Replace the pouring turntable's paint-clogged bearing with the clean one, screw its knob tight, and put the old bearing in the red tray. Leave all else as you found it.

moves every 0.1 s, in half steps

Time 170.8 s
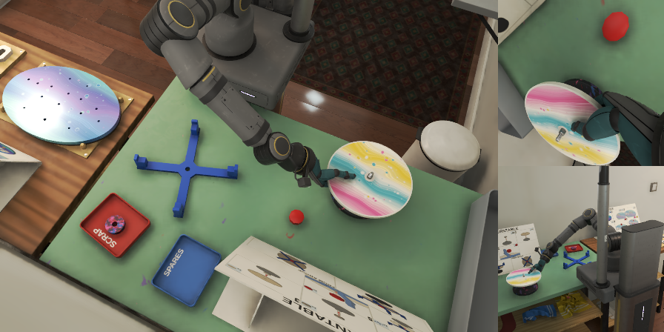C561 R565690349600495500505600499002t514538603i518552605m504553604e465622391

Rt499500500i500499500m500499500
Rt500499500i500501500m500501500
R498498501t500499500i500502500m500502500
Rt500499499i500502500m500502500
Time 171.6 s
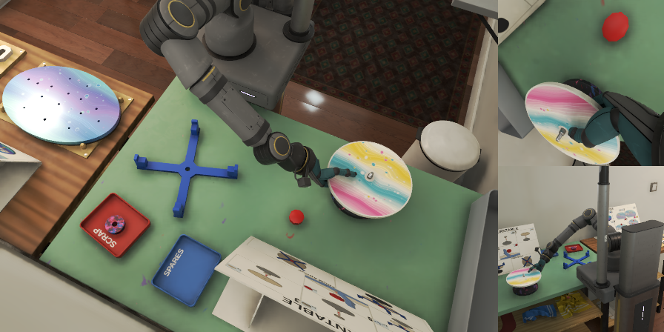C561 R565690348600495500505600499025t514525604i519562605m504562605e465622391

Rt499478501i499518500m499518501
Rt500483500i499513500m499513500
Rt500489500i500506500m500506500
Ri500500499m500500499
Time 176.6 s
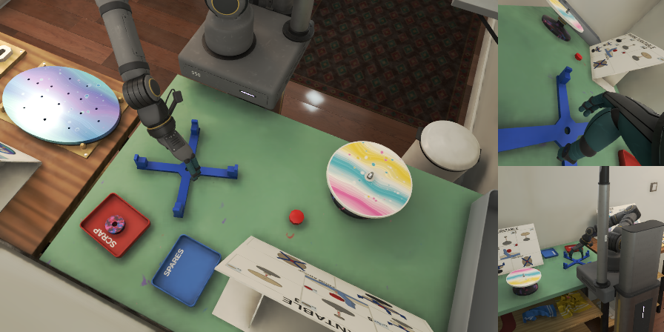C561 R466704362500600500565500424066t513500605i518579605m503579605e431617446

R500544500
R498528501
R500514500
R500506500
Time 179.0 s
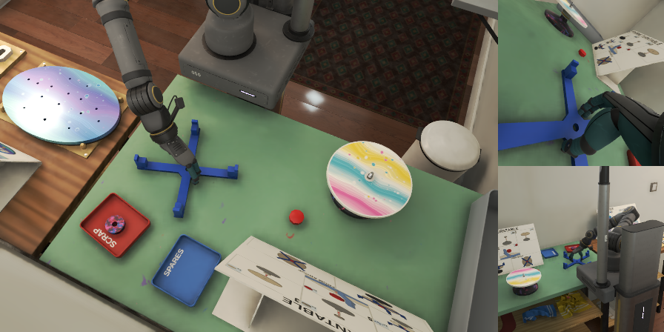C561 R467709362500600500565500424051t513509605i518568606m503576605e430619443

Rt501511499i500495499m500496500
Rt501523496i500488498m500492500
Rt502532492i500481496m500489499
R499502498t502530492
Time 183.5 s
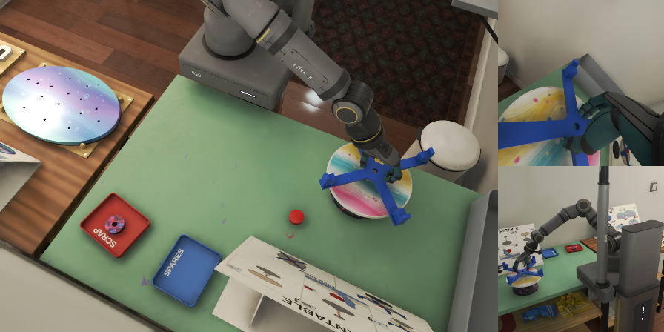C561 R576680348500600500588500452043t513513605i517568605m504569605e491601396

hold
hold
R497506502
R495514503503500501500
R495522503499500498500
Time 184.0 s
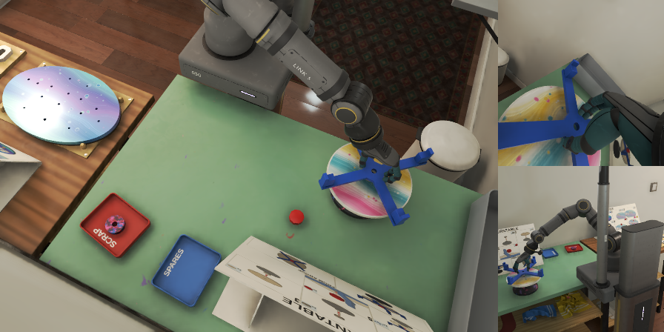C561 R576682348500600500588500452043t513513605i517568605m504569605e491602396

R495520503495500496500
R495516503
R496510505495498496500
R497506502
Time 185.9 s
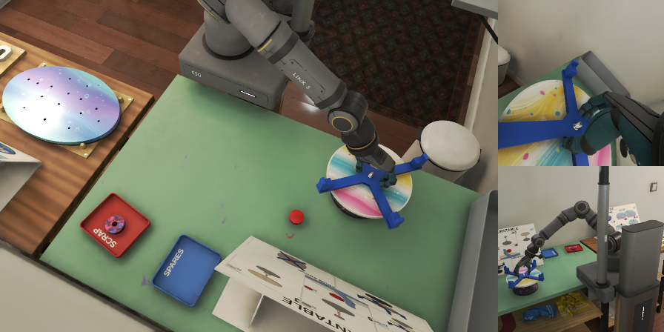C561 R576687349500600501588500452043t513513605i517568605m504569605e492604394

Rt500499500i500502500m500502500
Rt500499500i500502500m500503500
Rt500498500i500502500m500503500
Rt500489499i500509500m500509500
Rt500488499i500510499m500511500
Ri500510499m500511500
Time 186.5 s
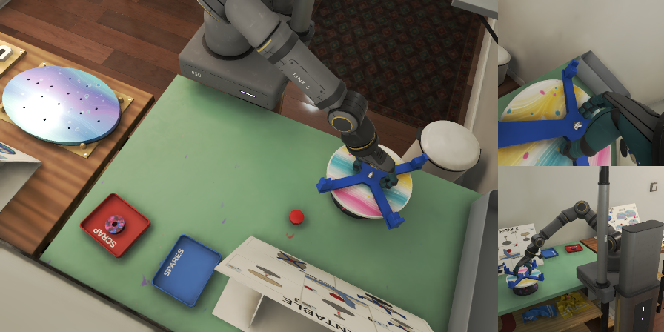C561 R576687348500600501588500452061t513503604i517577605m504578605e492604394

R498500501t500498500i500501500
Rt500502500i500496500
Rt500503501i500495501
R498494501
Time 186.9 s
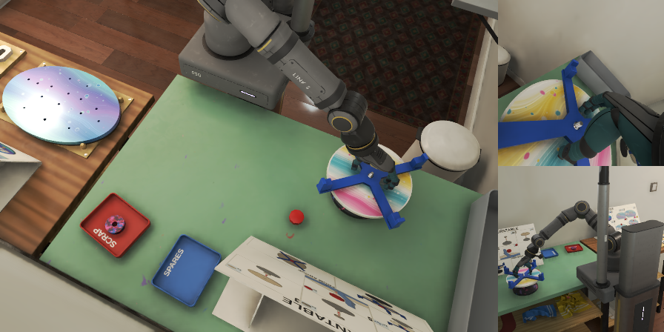C561 R576687349500600501588500452066t513502604i517577605m504584605e492604395

R498484501m499500501
R492464498m499498501
R480440492500498500500m500495501
R459426482m500493500
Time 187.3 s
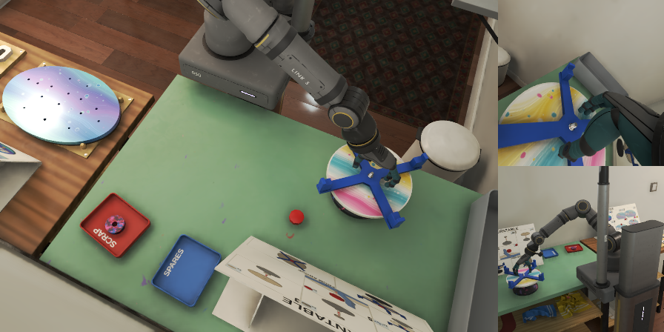C561 R575682348500600501588500452064t513503605i517576606m503582606e490602396

R434424470m501494500
R406436457500496500500
R385456447m500498500
R377484443500496500500
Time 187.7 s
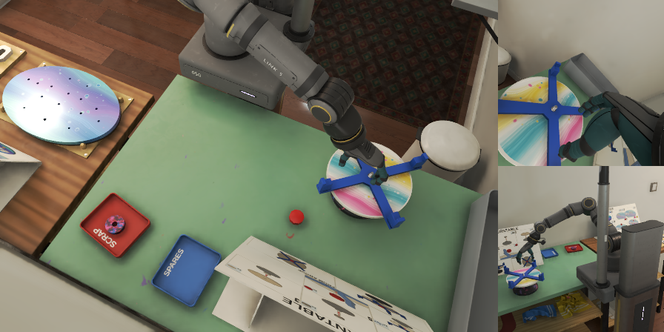C561 R561671342500600501589500453061t513503605i517576606m504576606e478601398

R381510445500496500500
R397540454500496500500e435550493
R415570463498496501500
R435590471498496501500
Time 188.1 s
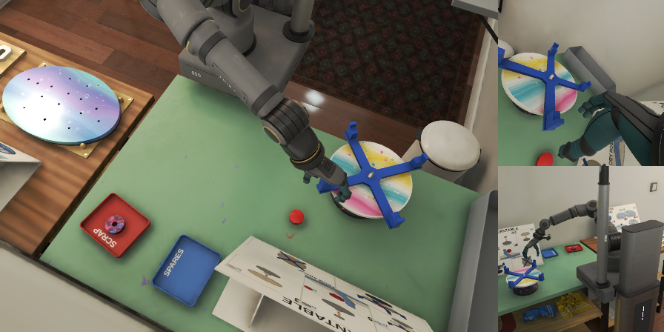C561 R544674334500600501589500455061t513503605i517576606m503576606e466609397

R451600477
R462590482500498500500
R473568489
R484540494
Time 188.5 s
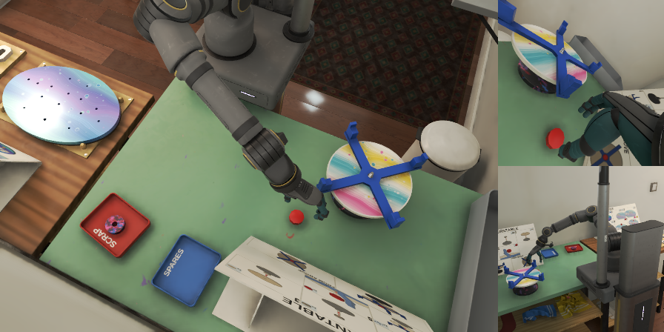C561 R535692330500600500590500457061t513503605i517576606m503576606e462618394

R492518498498498501500
hold
hold
hold
hold
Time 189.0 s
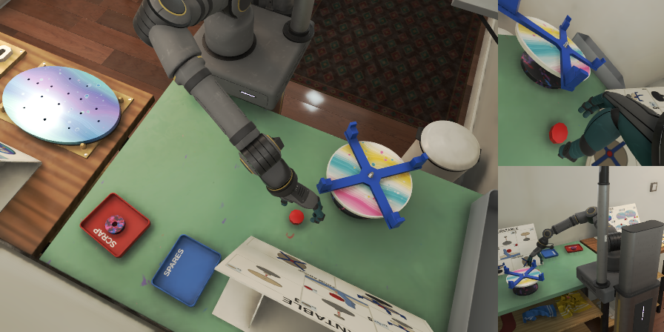C561 R534694329500600500591500458061t513503605i517576606m503576606e462619394

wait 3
R499518503t500503500i500497500m500495500
R499536503
R499556503t500503500i500497500m500495500
R498560501t500503500i500497500m500497500
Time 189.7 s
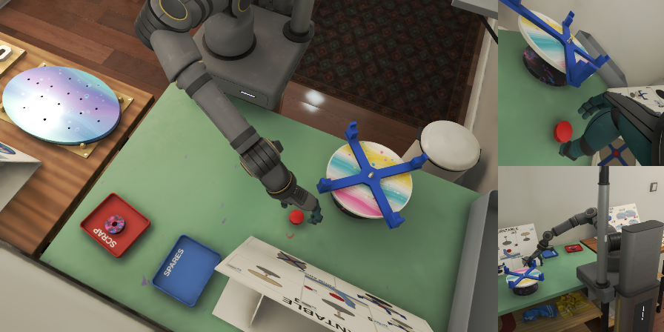C561 R534698330500600500591500458055t513505605i517574606m503572606e463622393

R498552501t500503500i500497500
R500536500499502498500t500503500i500497500
Ri500499500m500498500
Rt500511499i500494499m500495499
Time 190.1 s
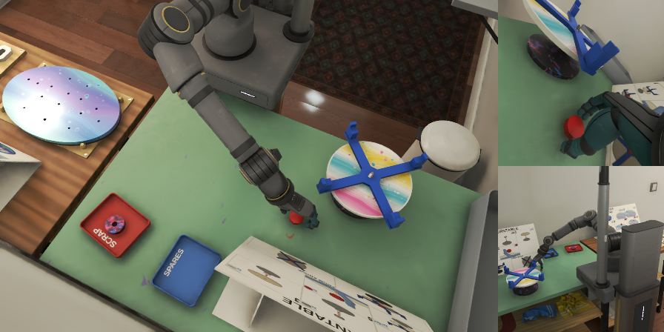C561 R534707330500600500590500457049t513508605i517570606m503570606e463625391

R498500501t500501500i500499500m500499500
Rt500511499i500492499m500497499
Rt500496500i500502500m500502500
Rt500501500i500498500m500497500
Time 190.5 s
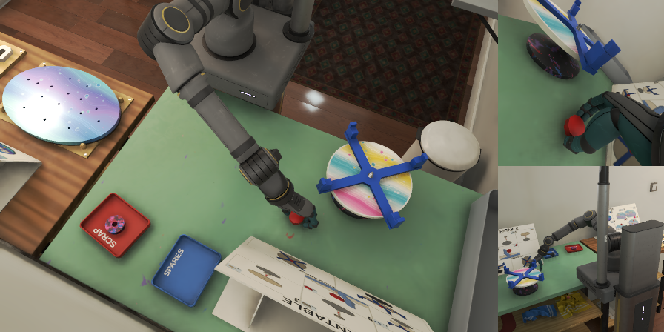C561 R534707330500600499590500457038t513515604i517565605m503567605e463625391

Rt500503500i500496500m500492500
Rt500504500i500493500m500490500
Rt500505500i500495500m500495500
Rt500501500i500495500m500496500
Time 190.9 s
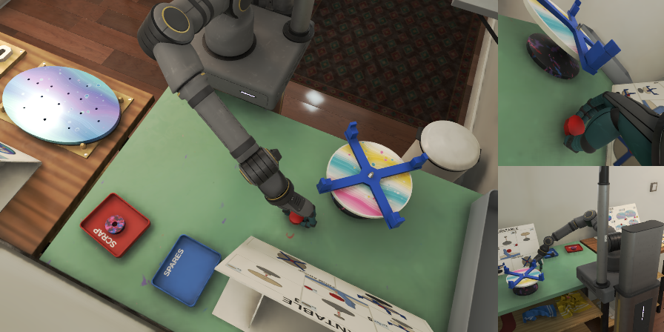C561 R534707330500600499590500457032t513516605i517561605m503559605e463625391

Rt500504500i500498500m500499500
Rt500512498i500494499m500496499
Rt501520495i500490497m500495498
R498496501t501521495i500488497m500494498
R498488501t502521494i500486496m500492497
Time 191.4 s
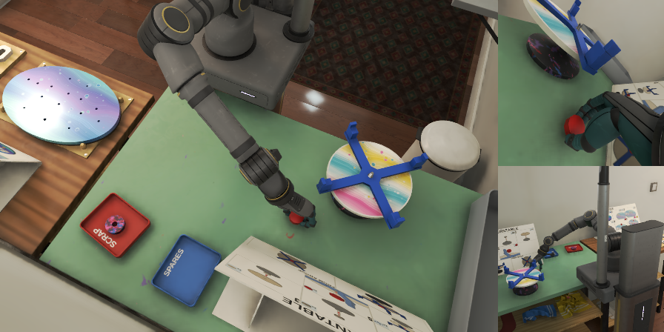C561 R534707330500600499590500457028t513518604i518560605m503559605e463625391

R498472501500498500500
R500444500500490500500
R501414502500482500500m501492498
R501384502500468500500e486486512
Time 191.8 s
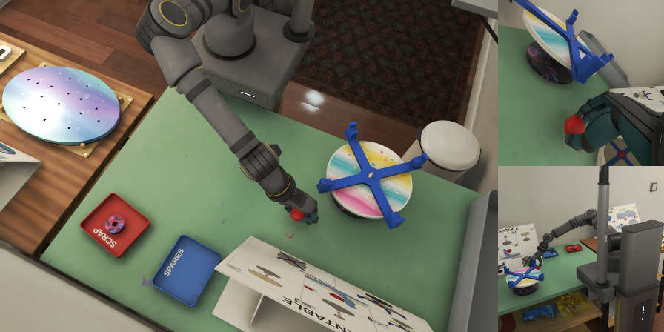C561 R535699330500600499592500461028t513519604i518560605m503558605e462623393

R502364503502458499500e494490506
R504354502502450499500e508492497
R511356505502448499500e525490490
R532376515500446500500
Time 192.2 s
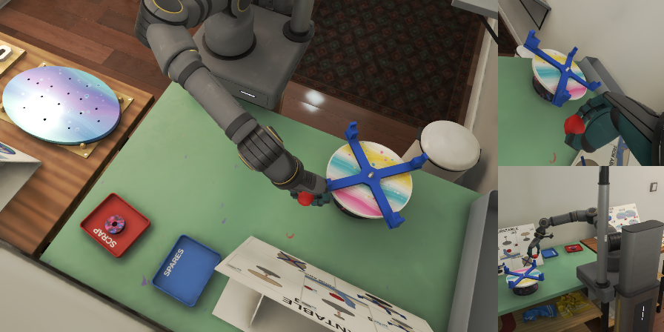C561 R535675330500600500599500487028t513519604i518560605m504558605e462620393

R557404527500446500500
R588440542501446502500
R612470552501446502500
R629490560501446502500
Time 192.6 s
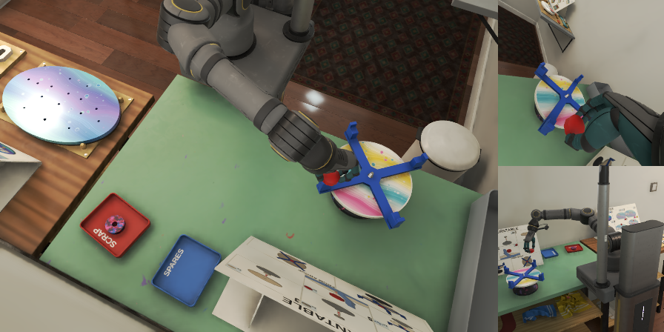C561 R549663336500600500598500519028t513519604i518560605m504558605e474619389

R632500561502446499500
R621516554502448499500
R601536546499448498500
R570560532499450498500
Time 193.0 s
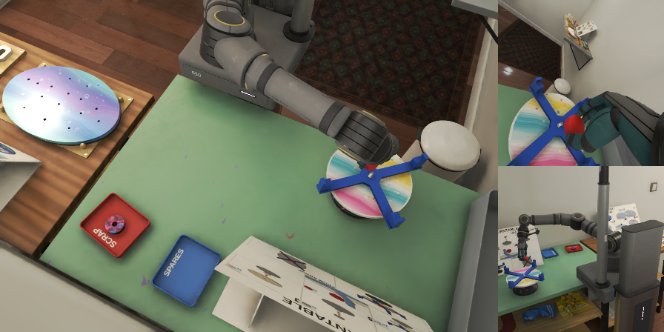C561 R568664344500600501589500546028t513519604i518560605m504558605e494624385

R542574523499454498500
R519570511500464500500
R506554506500476500500
R501530502
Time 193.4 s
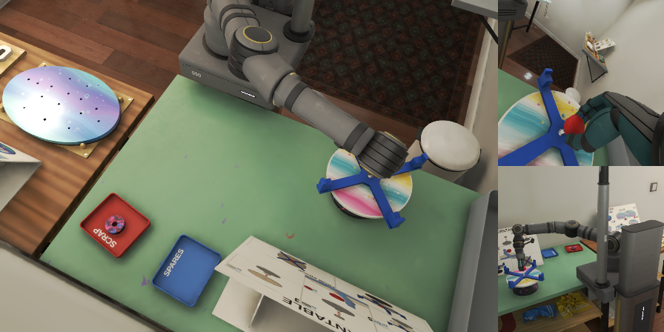C561 R576677348500600501573500569028t513519604i518560605m504558605e506631385

hold
hold
hold
R499504498498498501500
R499508498
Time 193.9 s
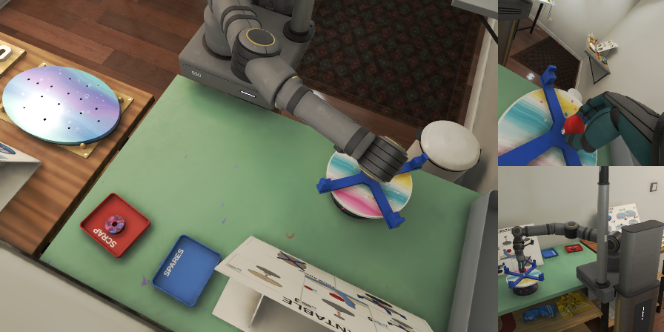C561 R576679348500600500572500570028t513519604i518560605m504558605e506632385

R500512500
R498512501t503520494
R498508501
R499506498
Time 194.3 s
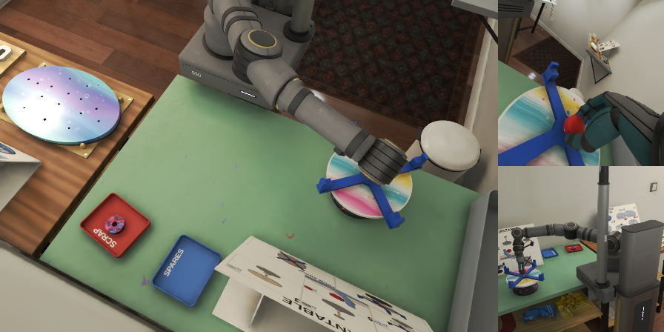C561 R576681348499600500571501570028t514518604i518560605m504558605e507633385

R497502499
hold
R496502501
hold
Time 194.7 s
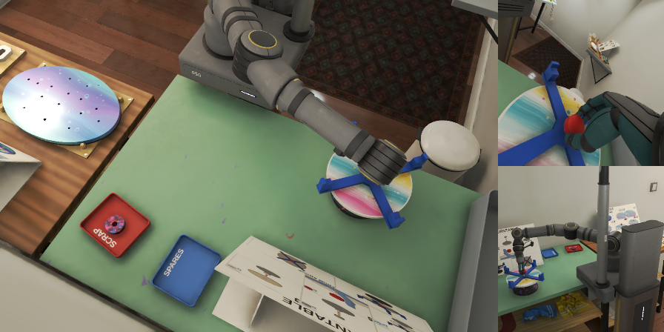C561 R576681348500600500571500570028t514519604i518560605m504558605e507634385

R496504501
R497506499
hold
hold
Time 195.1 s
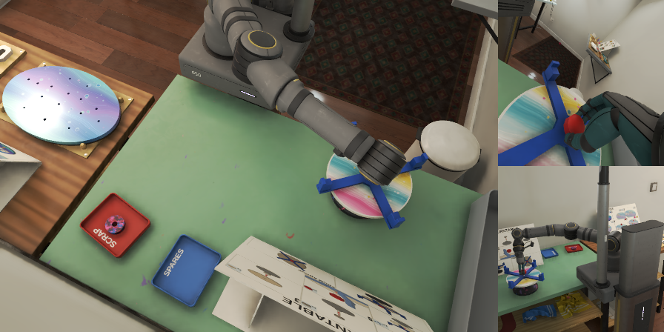C561 R576682348500600500571500570028t514519604i518560605m504558605e507634385

hold
hold
R497502499
R497504499
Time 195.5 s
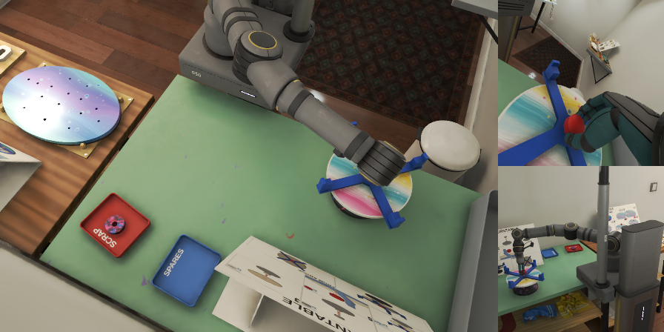C561 R576682348500600500571500570028t515519604i518560605m504558605e507634385

R497506499
R497504499499504498500
R496502501499522498500t500520495m500492497e457500490
R494500499500548500500
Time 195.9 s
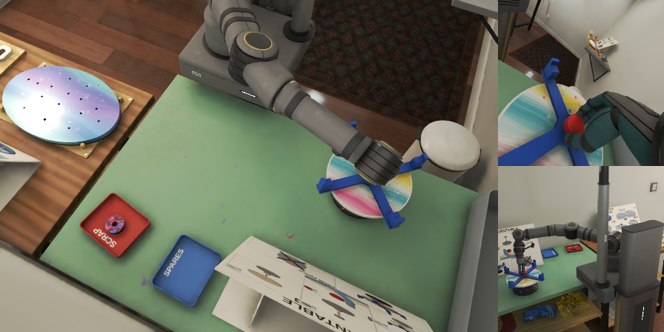C561 R576683348500600500575500566028t514519604i518560605m503558605e505634384

R496500498500580500500
R496500498500604500500
R496500498499616498500
R497500499499620498500
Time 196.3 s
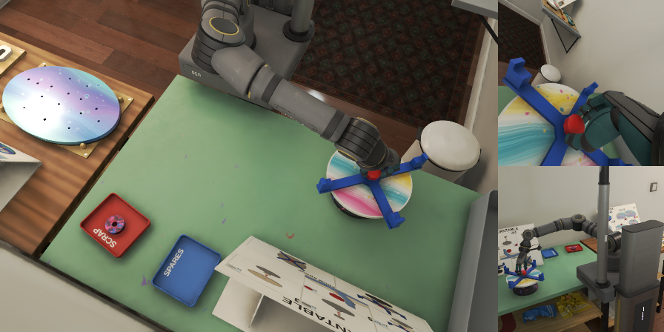C561 R576683348499600499599501512028t514518605i519560605m503558605e488626384

R497500499499622498500
R497504502500622500500
R497506502500620500500
R494504502500618500500
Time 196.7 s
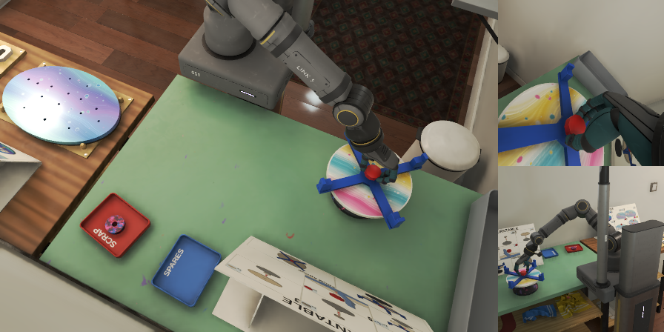C561 R576684348498600500582502443028t512518605i518559605m503558605e493602396

R494502499499618498500e641420617
R494498499499620498500t504521494i498487497
R496498498499622498500
R496500498497622499500
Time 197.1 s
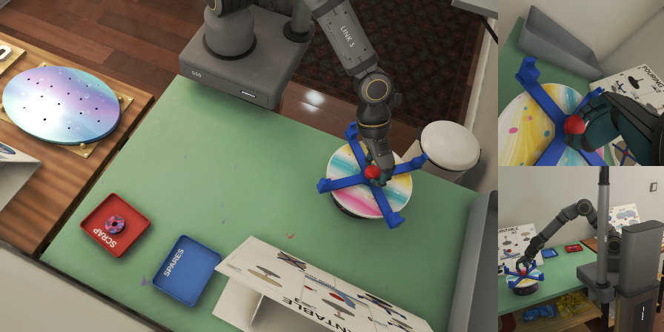C561 R576683348500600501526501403028t514518605i517559605m503557605e515592413

R497500499497622502500
R497500499498622504500
R497500499499622503500
R498500501499620503500
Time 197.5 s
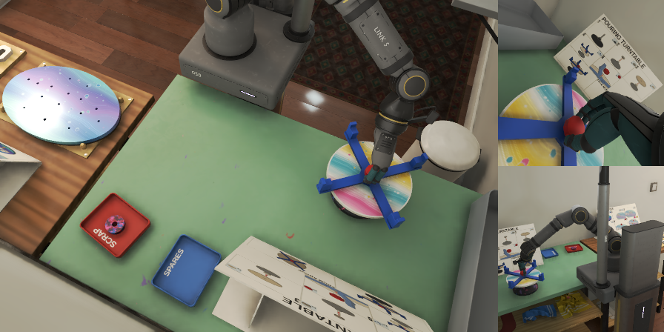C561 R576683348501600500455500411028t513516605i517558605m503556604e527598415

R498500501501606502500i500489498m501495499
R498500501501588502500
R498500501501556502500
R498502501
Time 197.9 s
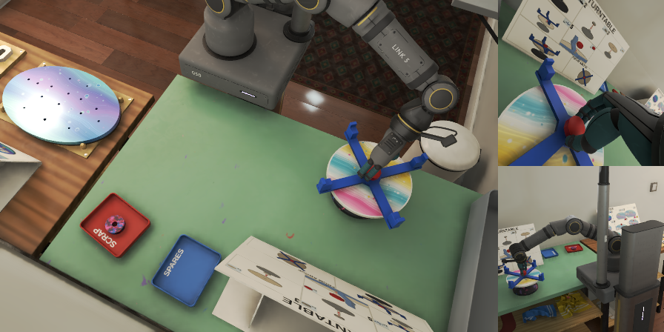C561 R576683348500600500419500442028t511517604i517558606m504557605e536611411

hold
R498502501500502500500
hold
Rt505521495i500489497
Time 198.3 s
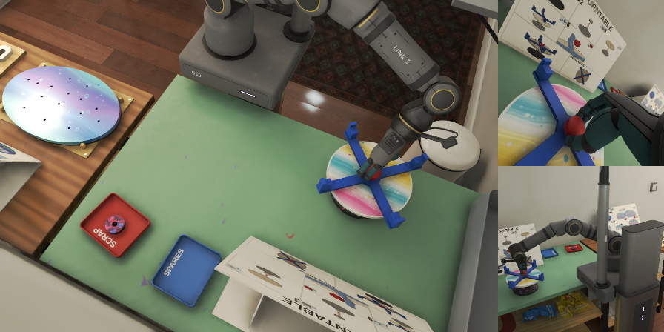C561 R576683348500600499417500444028t512517604i517558605m504557605e536612411

Rt504517496i500491497m500495498
R498500501503496501500t501506499i500497499m500498499
R500498500503490501500t500499500i500501500m500501500
R499498498503460501500t500499500i500501500m500501500
R497498499503424501500t500498500i500502500m500502500
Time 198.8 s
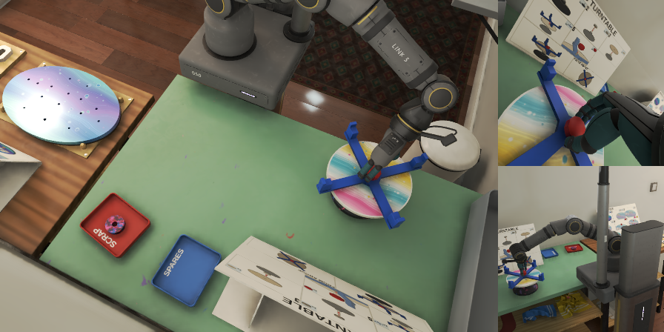C561 R576683348500600500422500438032t511515605i517560605m503559605e536610411

R497498502502394499500t500498500i500502500m500502500
R497498502500382500500t500496500i500506500m500506500
R497500502500378500500t500495500i500507500m500508500
R498500501500376500500i500505500
